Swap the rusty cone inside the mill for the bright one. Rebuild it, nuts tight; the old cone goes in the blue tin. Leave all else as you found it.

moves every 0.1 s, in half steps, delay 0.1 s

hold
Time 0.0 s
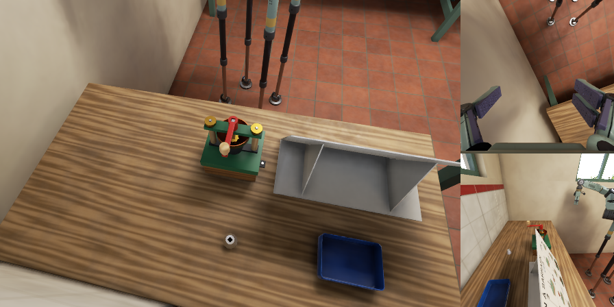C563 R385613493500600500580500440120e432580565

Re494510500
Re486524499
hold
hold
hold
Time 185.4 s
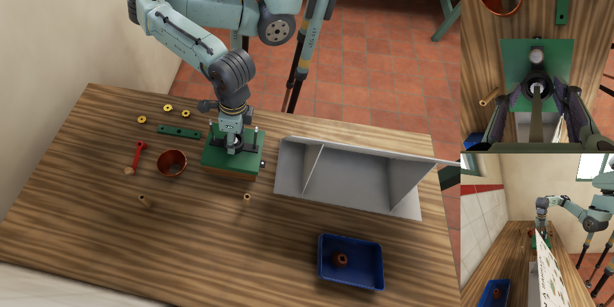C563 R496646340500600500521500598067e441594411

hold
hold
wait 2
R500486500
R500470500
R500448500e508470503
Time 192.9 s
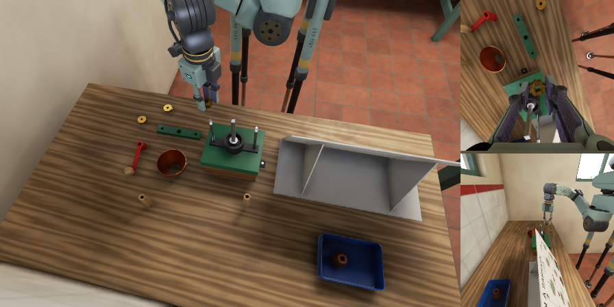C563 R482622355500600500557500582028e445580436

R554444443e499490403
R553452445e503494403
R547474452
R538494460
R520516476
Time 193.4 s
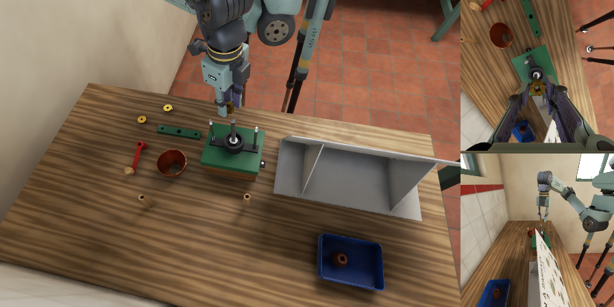C563 R495613341499600500557500582028e447576413

R507526491
R501526497
R500516500
R501508502
hold
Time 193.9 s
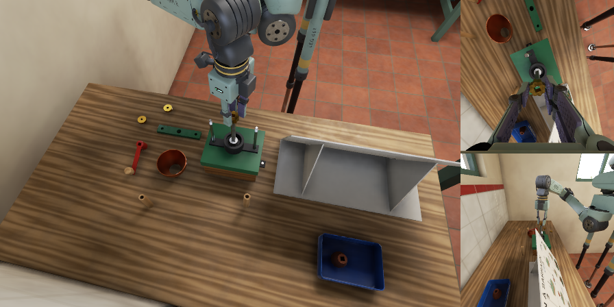C563 R496618340500600500557500582028e446579412

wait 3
R500502500
R502504499
R502506499
R500506500
R500506500e502496504
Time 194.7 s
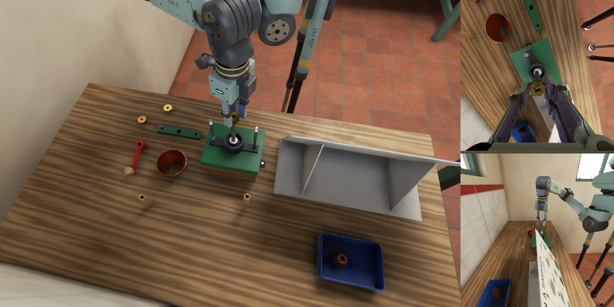C563 R496619340500600500557500582028e446579412

R500508500
R500506500
hold
hold
hold
R500514500
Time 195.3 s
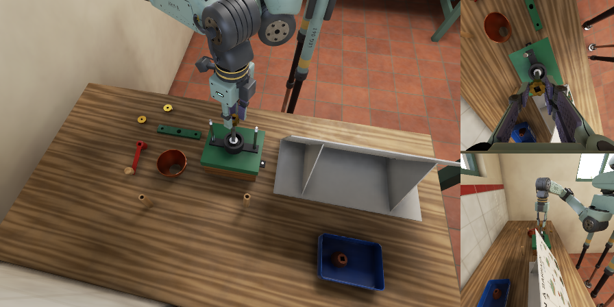C563 R496620340500600500557500582028e446579412

R500532500
R500546500
R500554500e491520504
R500556500e493518503
R500556500
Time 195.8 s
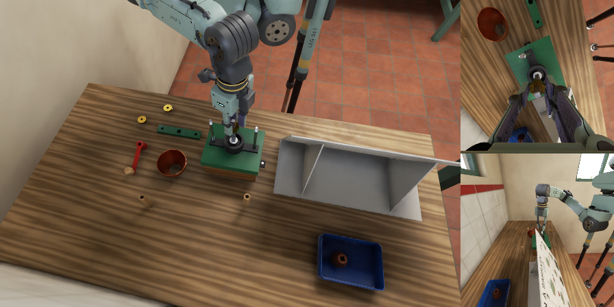C563 R496631340500600500557500582028e444584412

R500550500
R501540502
R500526500
R500518500
hold
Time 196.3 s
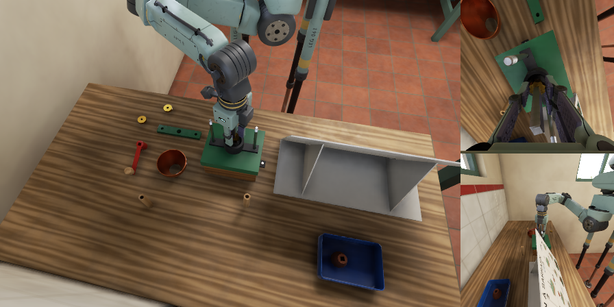C563 R496642340500600500557500582028e442589412

R500502500500500500517
hold
hold
hold
hold
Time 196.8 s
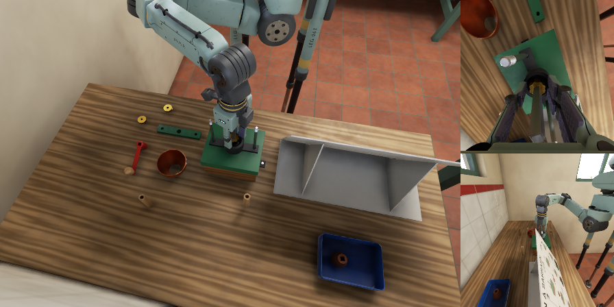C563 R496643340500600500557500582045e442589412

hold
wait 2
R500486500
R500470500e504482505
R500450500e509472505
R501434502e510470502
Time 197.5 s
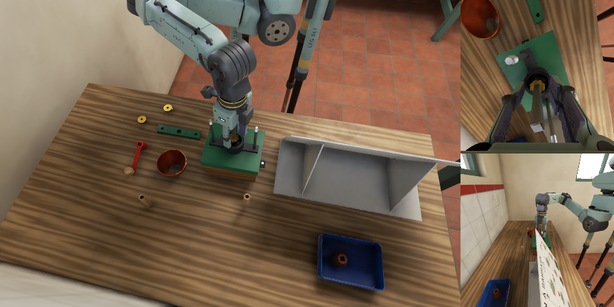C563 R496639340500600500557500582045e443586413

R500426500e513468499
R500428500e513468499
R500434500
R497446499
R479460496500498500500
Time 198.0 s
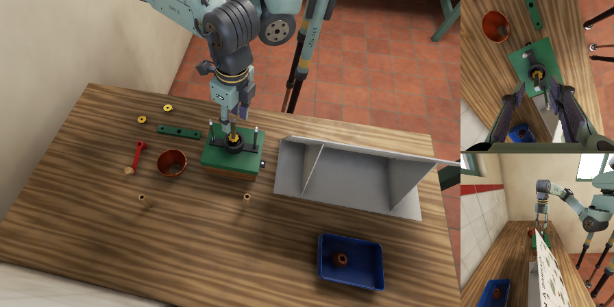C563 R496620340500600499557501582045e446579413

R456474492500496500540
R429488486500496500540e494512516
R411502483500494500540e491518519
R402518482501494502540e486530514
R404532482501494502540e485536511
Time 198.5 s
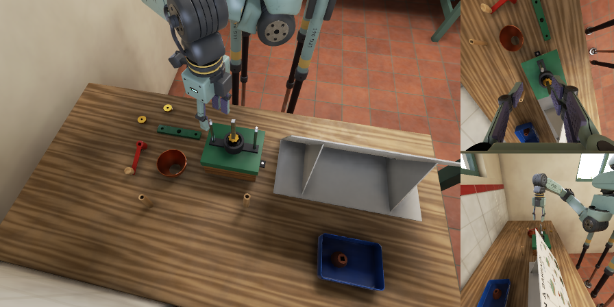C563 R479615337500600500554500584060e444583416

R409548484500494500540e486534514
R418560484500496500534e494512522
R429570486499496503500e494514518
R437580489499494503500e489532511
R450592490e486548508
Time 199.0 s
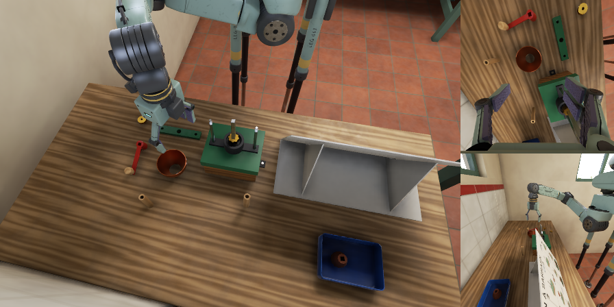C563 R455633333501600500549499587107e441591420

R465594493498496501500e488548507
R479588496499496503500e490546506
R488580498499496503500e493538503
R495562498
R498546501500498500500
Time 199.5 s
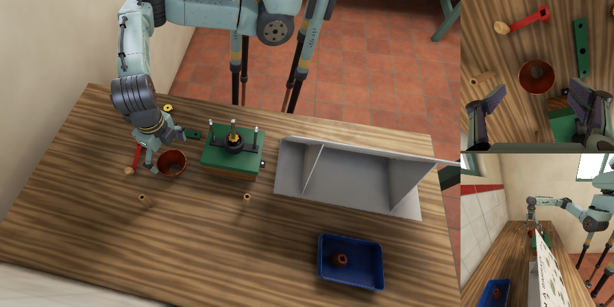C563 R449654332500600500546500589107e438602421

R500532500
R502518499
R500508500
R500502500
hold
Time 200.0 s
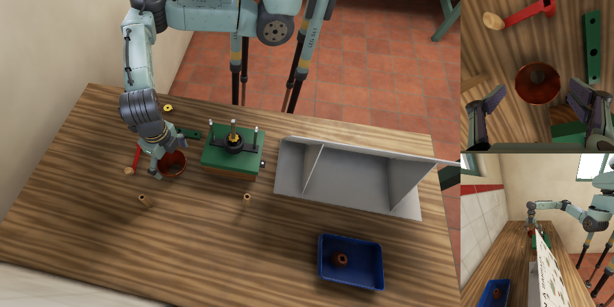C563 R449661332500600500545500589107e438605421

hold
R500512500
R501524502
R501526502
R500522500e499508503
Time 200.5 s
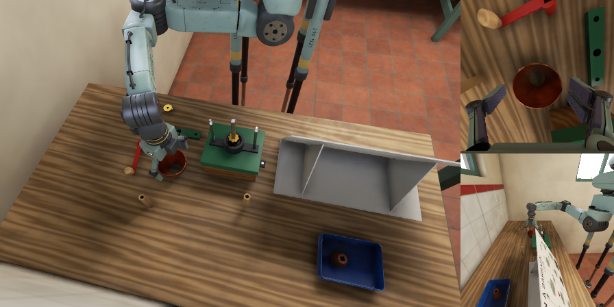C563 R449665332500600500545500589107e437607421

R500512500e500500500
R500504500
hold
R500500500500500500476
hold
hold
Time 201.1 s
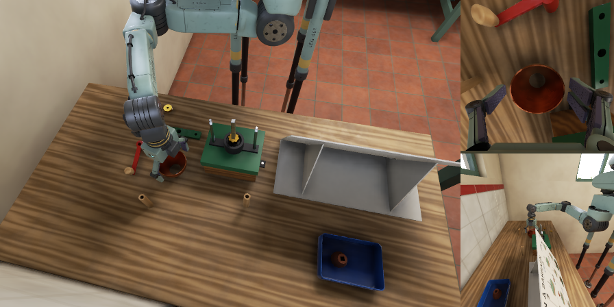C563 R449666332500600500545500589103e437607421

hold
hold
hold
R500498500
R500494500
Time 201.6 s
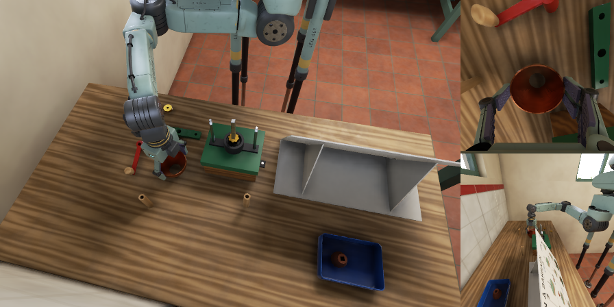C563 R449666332500600500545500589089e437607421

R500488500
R500486500
R500488500
R500492500
hold
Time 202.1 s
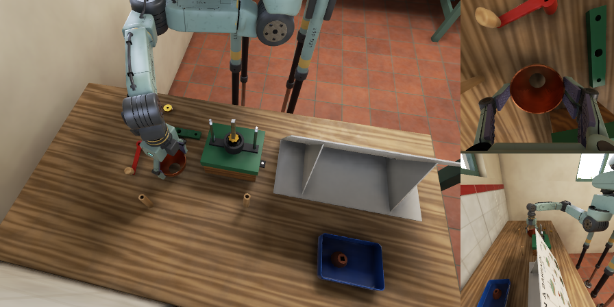C563 R449664332500600500545500589089e438606421

hold
R500484500
R500466500
R502440499500496500500e503470503
R504418500500494500500e507458495
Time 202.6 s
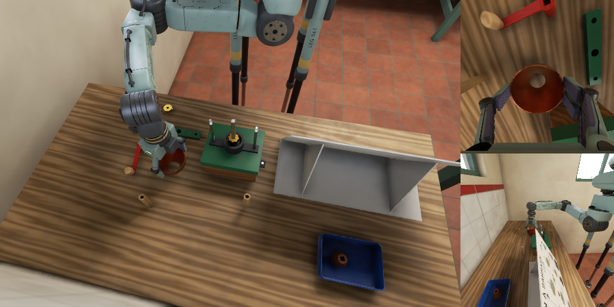C563 R449659332500600500545500589089e438603421

R512404502500494500500e509450496
R517400504500492500500e511448495
R524400505500492500500e512452493
R533402506500492500500e512456493
R544406508500492500500e515452489
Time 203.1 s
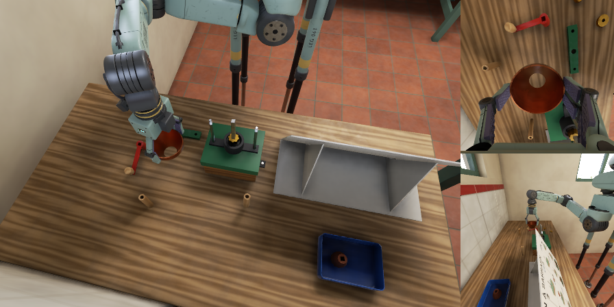C563 R454633333500600500539500592089e441590420

R551412509502492499500e516452491
R561420511502492499500e517456489
R572430511500492500500e517460489
R582442514500490500500e517464489
R589454517500490500500e517466489
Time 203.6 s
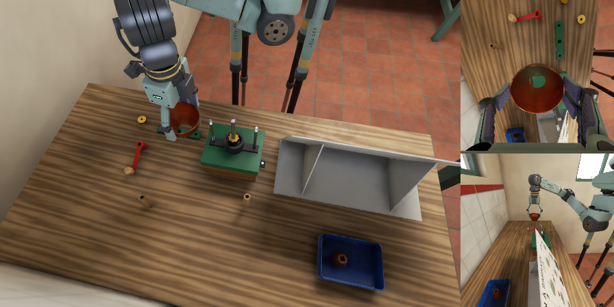C563 R471611335499600500531500595089e446578417

R591470516501490497500e515474485
R591484516501490497500e514478481
R574500512500492500500e508488484
R556514509500494500500e504496488
R530532505501496497500e495510493
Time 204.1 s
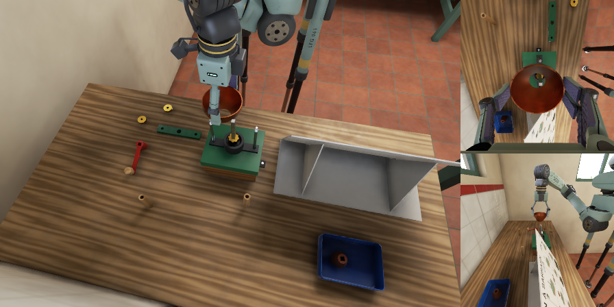C563 R493606340499600500522501597089e449573413

R512546502501496497500e489520500
R503558501e486526504
R500562500e486526504
R500562500e486526504
R498554501e488524503
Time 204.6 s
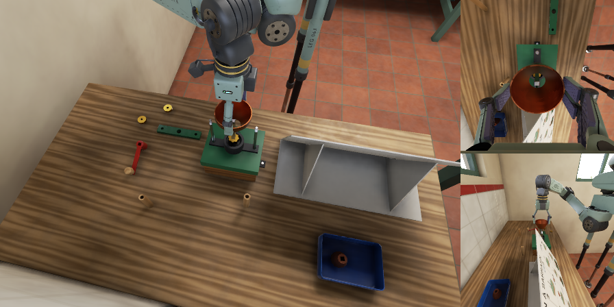C563 R496621340500600500520500598089e446579413

R498542501e492518501
R500528500
R500518500
R500512500
hold
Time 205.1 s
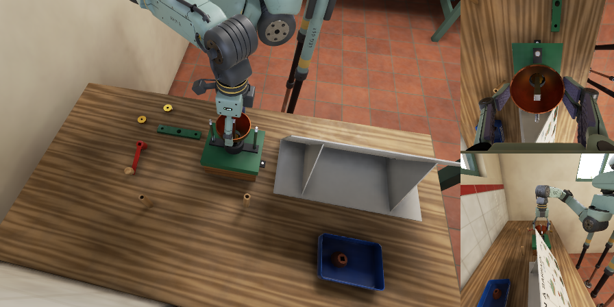C563 R496630340500600500520500598089e444583413

R500500500
hold
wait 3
R500502500498502501500
R500504500
R501506502500500500500
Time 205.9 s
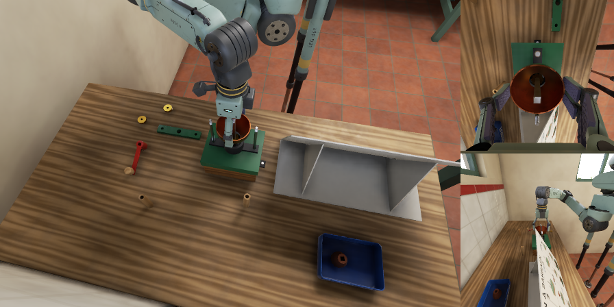C563 R496632340500600499521501598089e444583413

R501506502
R500506500
R500506500
R500508500
R500508500
